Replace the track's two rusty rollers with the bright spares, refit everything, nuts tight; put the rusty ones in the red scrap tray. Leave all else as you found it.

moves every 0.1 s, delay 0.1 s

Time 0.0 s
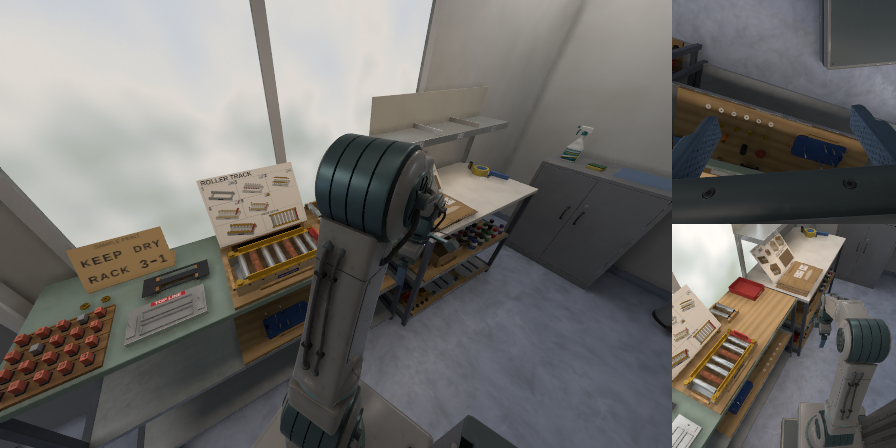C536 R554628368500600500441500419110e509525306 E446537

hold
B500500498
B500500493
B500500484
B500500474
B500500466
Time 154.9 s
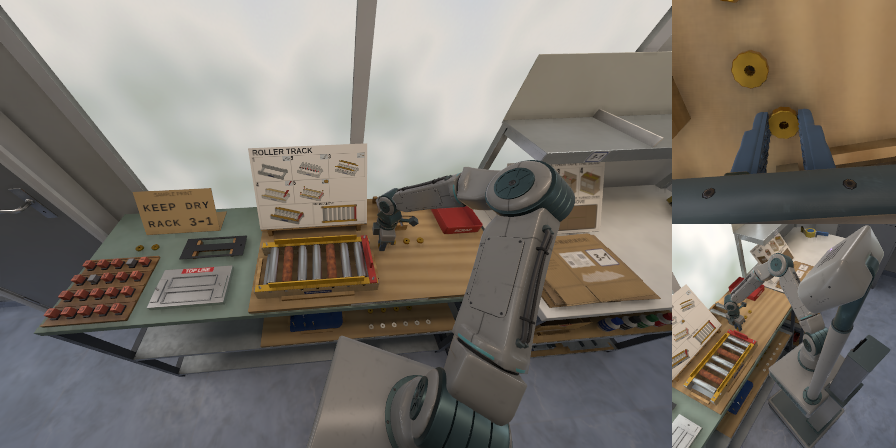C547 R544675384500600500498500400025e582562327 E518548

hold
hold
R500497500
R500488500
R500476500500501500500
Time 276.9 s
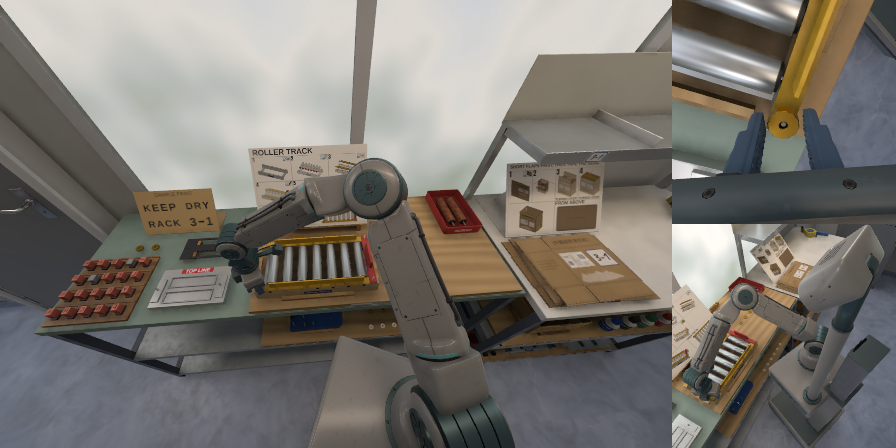C547 R440661334500600500556500417031e517561330 E518548

R500500500500439500500
R500500499500439500500e508517513
R500500500499440500500
R500500500499440500500
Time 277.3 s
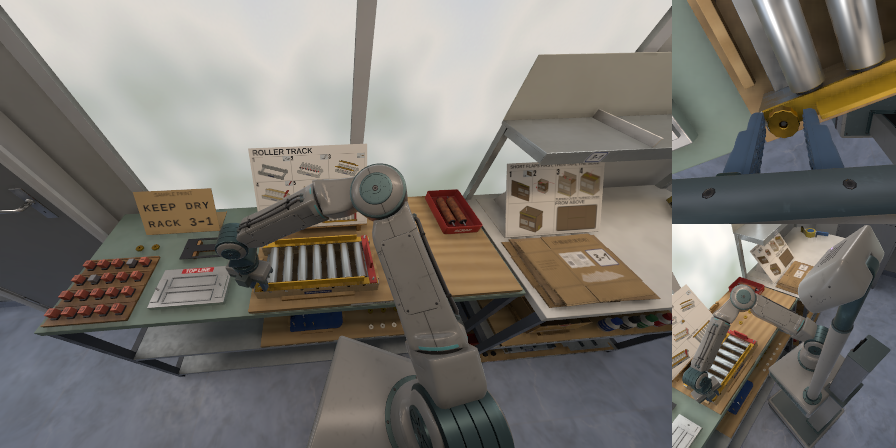C547 R440661334500600500600500496031e521570336 E518548

R500500500500440501500e507517510
R500500499500440501500
R501500500500442500500
R500500500500450500500e503514507
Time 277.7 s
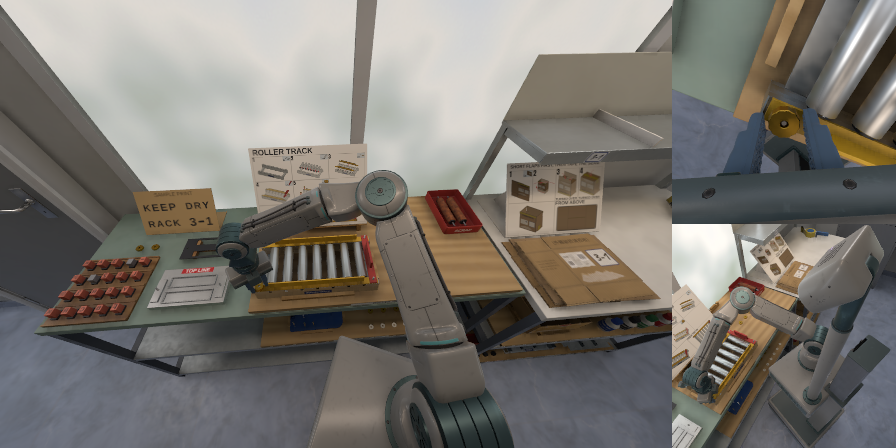C547 R440661334500600500571500571031e523576340 E518548

R500500499500462500488
R500500500500480500500
R500500500500496500500
R500500499500514500500
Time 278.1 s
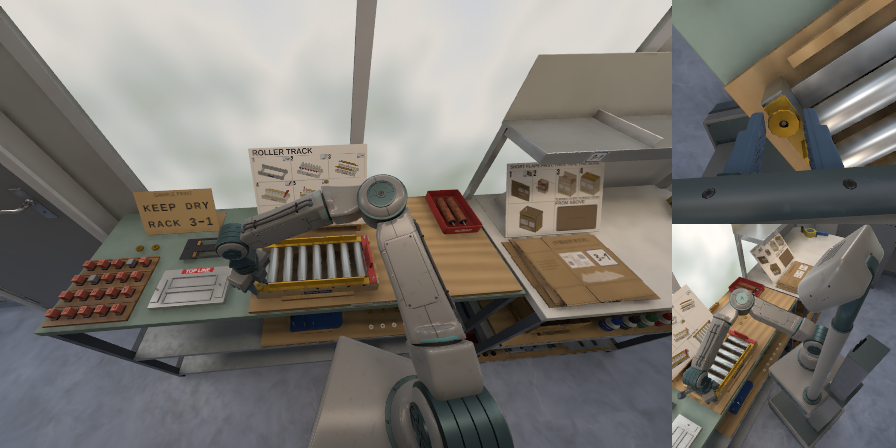C547 R440661335500600500543499591031e524579341 E518548

R500500500500527500500
R501500500500542500500e498489495
R500500500500553500500
R500500500500559500500e496486493
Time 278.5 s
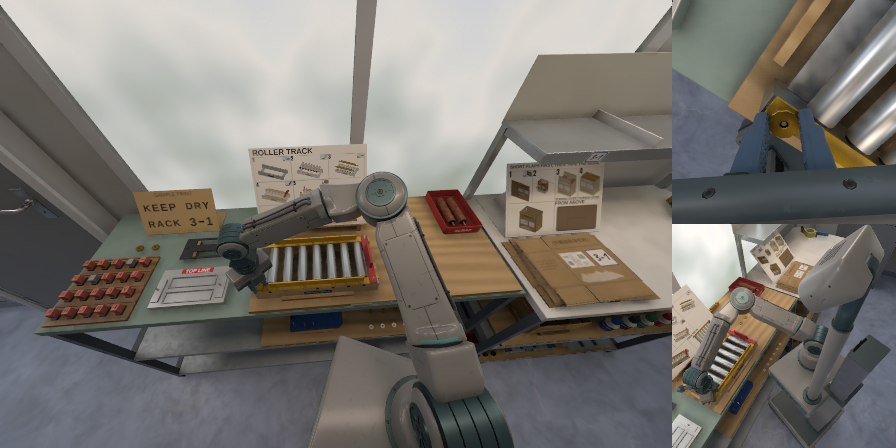C547 R440661334500600500583500556024e523575339 E518548

R500500500500560500500
R500500500500561499500
R500500500501561499500e493484489
R501499500501560499500
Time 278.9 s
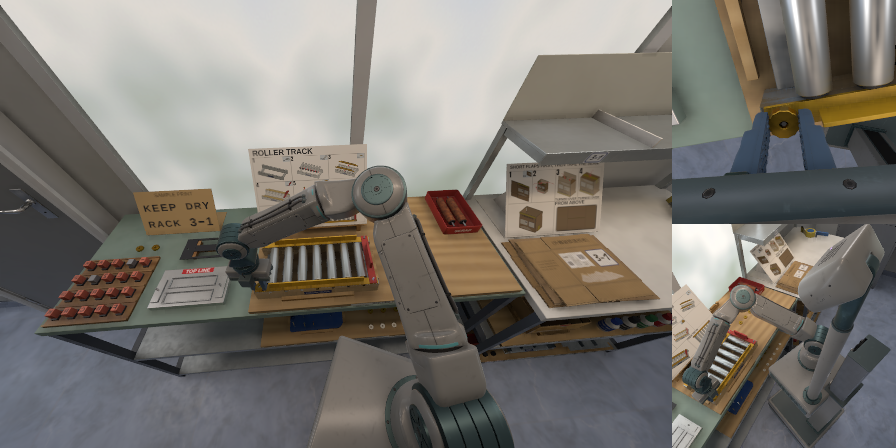C547 R440662334500600500597500476023e521569335 E518548

R501499500500560500500
R501499500500560500500
R501499500500561499500e491484486
R501499500500561499500
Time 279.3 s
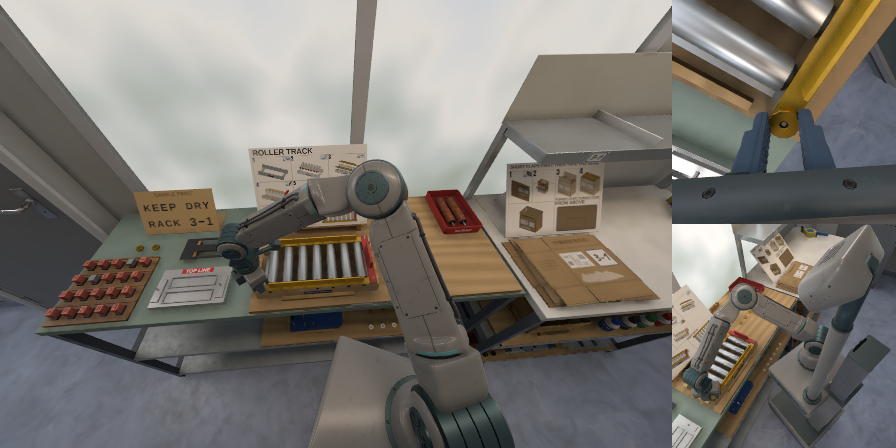C547 R440662334500600500548500412023e518562330 E518548

R501499500500560499500
R501499500500560499500
R501499500500560499500e490487485
R501499500500561499500
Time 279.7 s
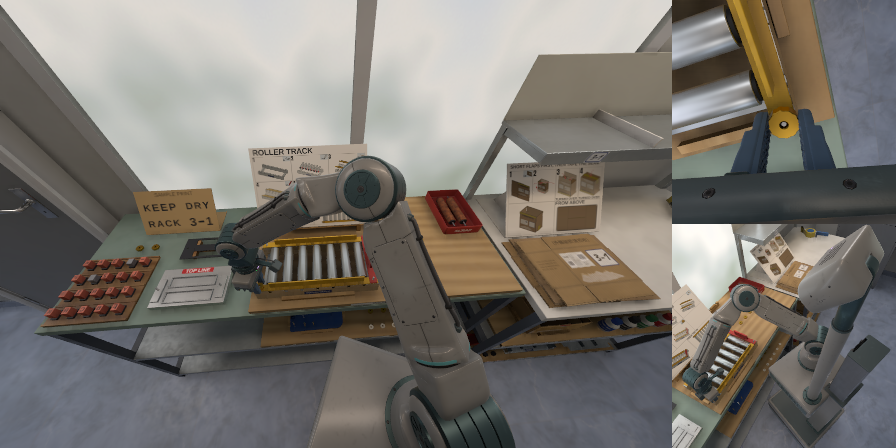C547 R440661334500600500467500406023e513556324 E518548

R501499500500560499500
R501499500500560499500
R501499500501560499500e488489483
R501499500501561499500
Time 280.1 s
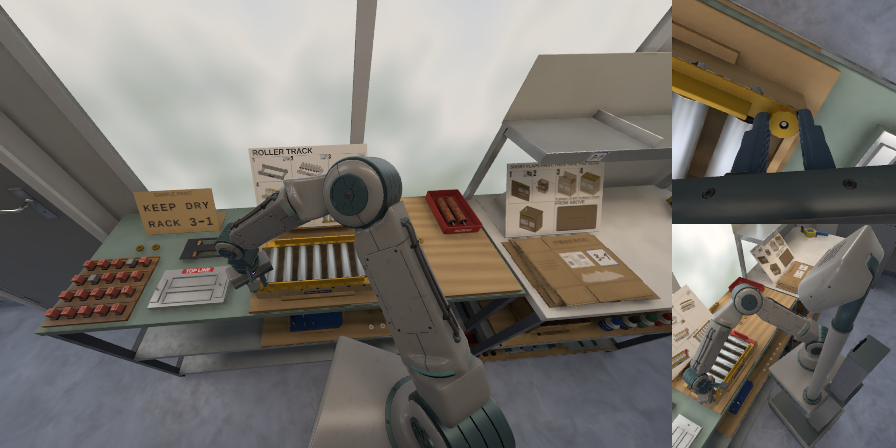C547 R440662334500600500408500462023e509551317 E518548

R501499500501560499500
R501499500500560500500
R501499500500560500500
R501499500500560499500e488494484
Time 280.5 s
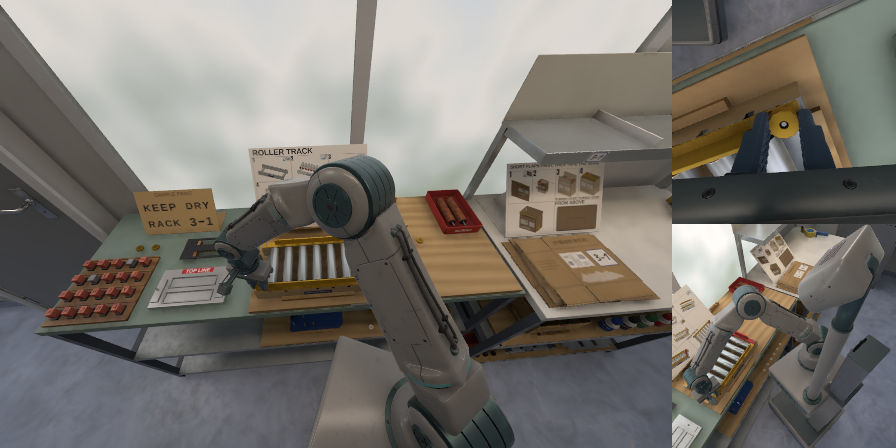C547 R440662334500600500406500533023e505548312 E518548

R501499500500559499500
R501499501501550499500
R501499501501538500500
R501499501501521500500
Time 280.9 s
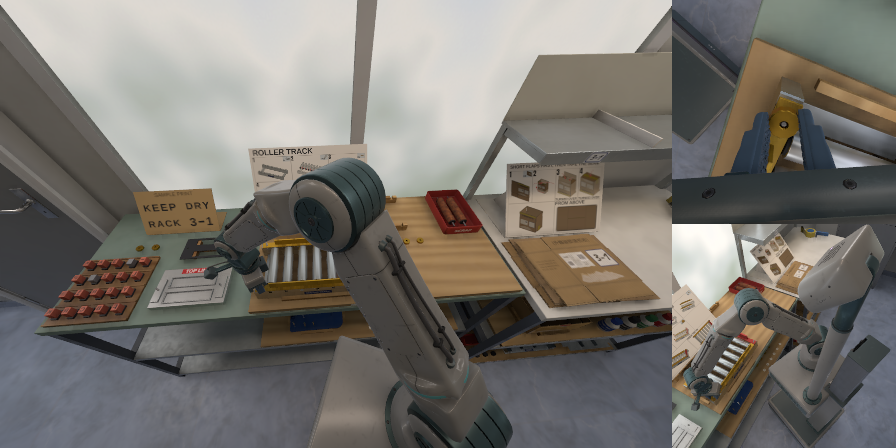C547 R440662334500600500458500591023e500546304 E518548

hold
R501499501500501500500
hold
hold
R500499501500498500510
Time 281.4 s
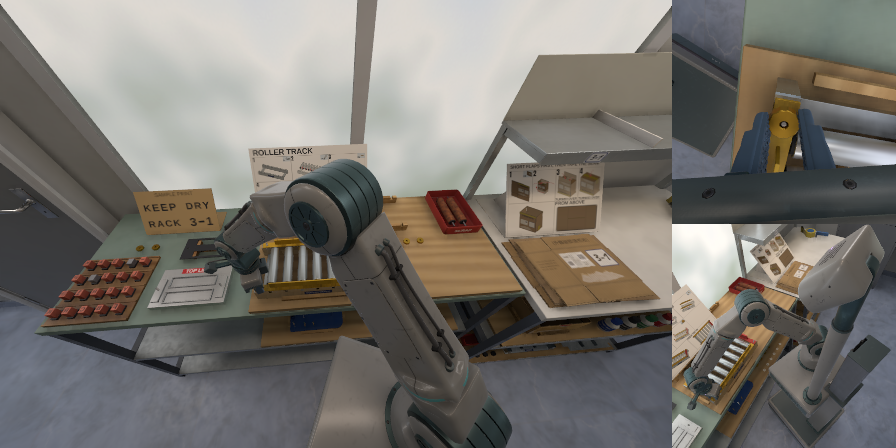C547 R440662334500600500465500594023e499546304 E518548

R500499501500495500508
R500499500500486500500
R500500499500476500500
R501500499500462500500
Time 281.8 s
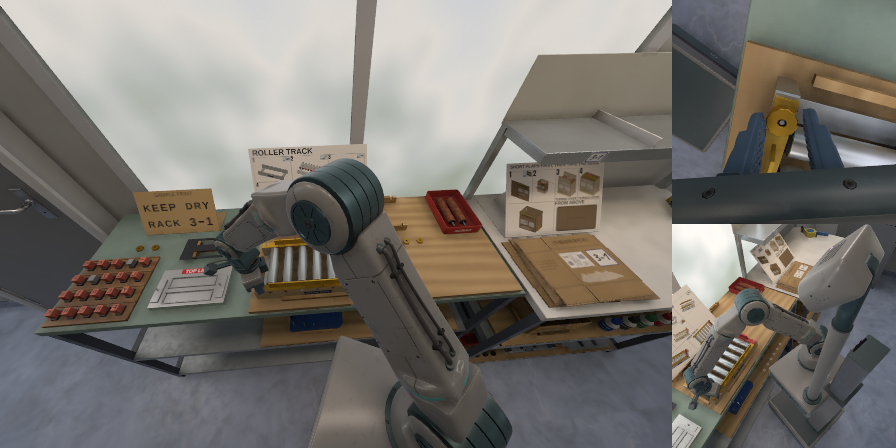C547 R440661334500600500449500586031e500546305 E518548

R501500500500451500500e512505516
R500500500500445500500
R500500500500444500500
R500500499500444500500
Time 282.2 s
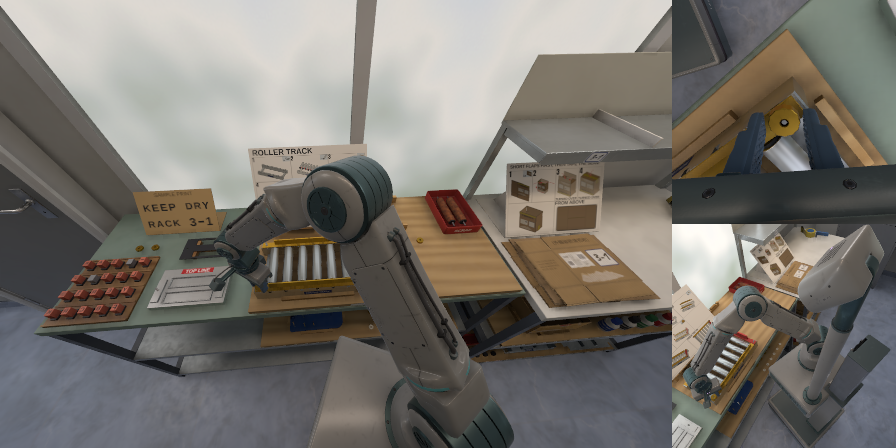C547 R440661334500600500405500532031e504548311 E518548

R500500499500444500500
R500500500499444500500e512510519
R500500500499443500500
R501500500500443500500
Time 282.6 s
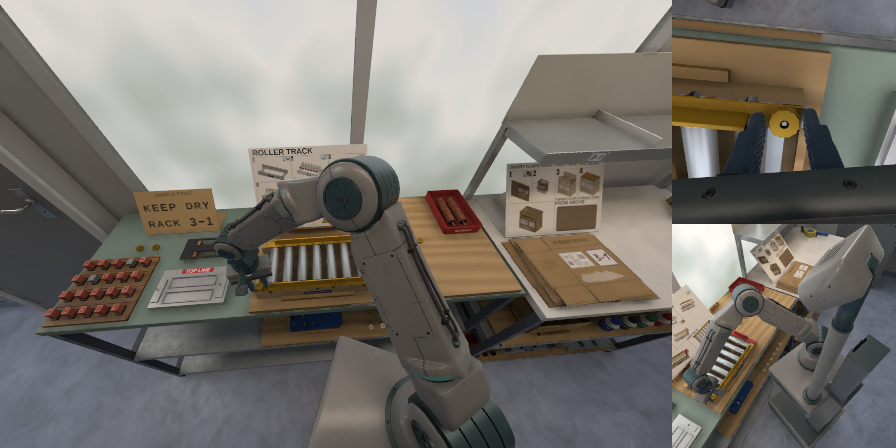C547 R440662334500600500410500456031e509552318 E518548

R500500499500444500500
R500500499500444500500e512513517
R500500500500444500500
R501500501500444500500
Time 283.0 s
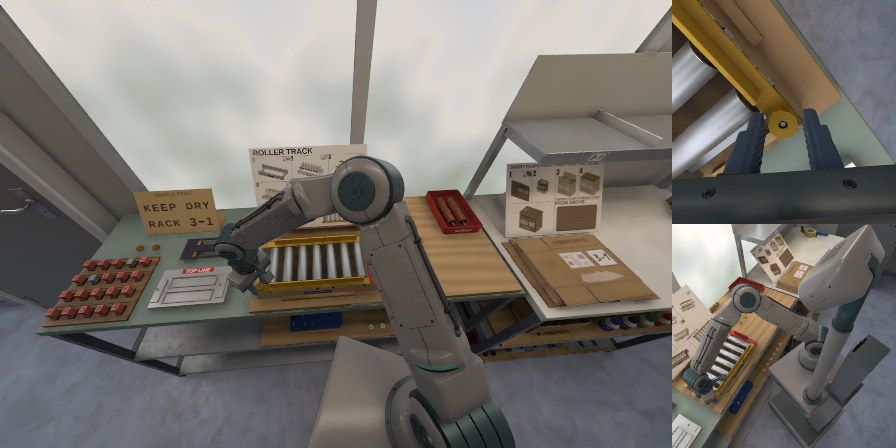C547 R440661334500600500468500405031e514556324 E518548

R500500499499444500500
R500500500499444500500
R500500500500444500500e510516515
R500500500500444501500
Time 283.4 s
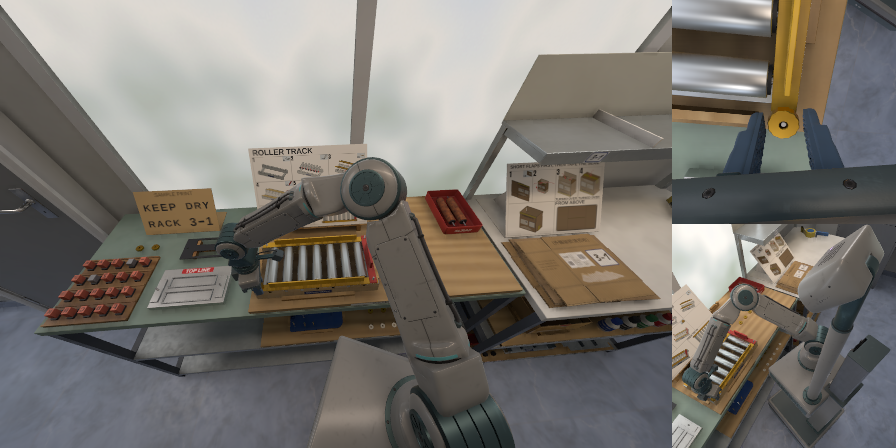C547 R440661335500600500544500410031e517562330 E518548

R500500499500444500500
R500500500500444500500
R500500499500444500500e507516512
R500500500500444500500
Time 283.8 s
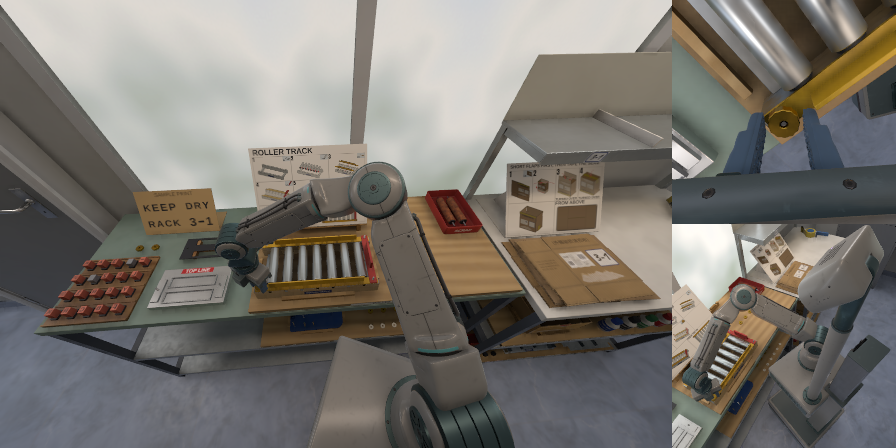C547 R440661335500600500591500458031e520566333 E518548

R501500500500445500500
R500500500500454500500
R500500499499467500469e505511507
R500500499499483500500
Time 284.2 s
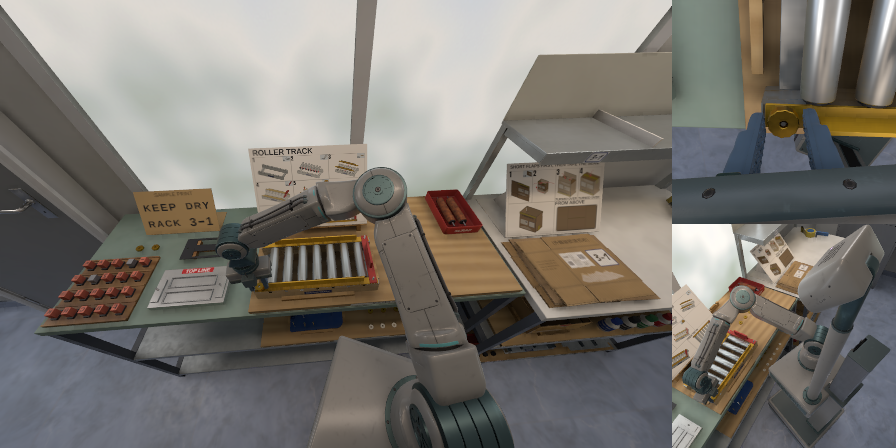C547 R440661334500600500597499525030e522572337 E518548

R500500500500497500500
R500500500500512500500
R500500500500525500500
R500500500500539500500
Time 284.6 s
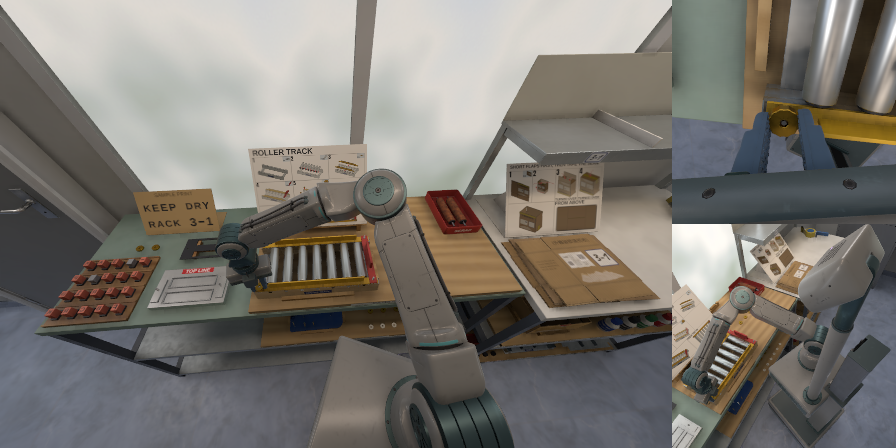C547 R440661334500600500598500519023e522572338 E518548

R500500500501550500500e496487492
R500500500501556500500
R501500500501558500500
R501500500500558500500
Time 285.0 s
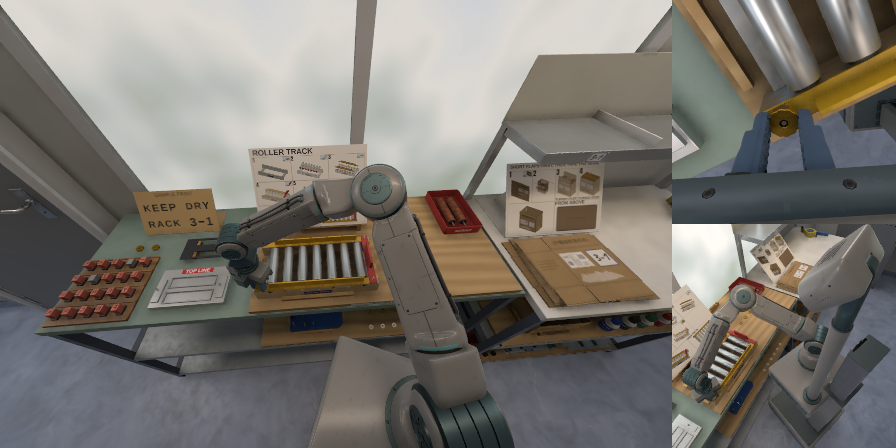C547 R439661334500600500585500448023e520566334 E518548

R501500500500557500500e493485488
R501500500500557499500
R501500500500557499500
R501500500500557499500
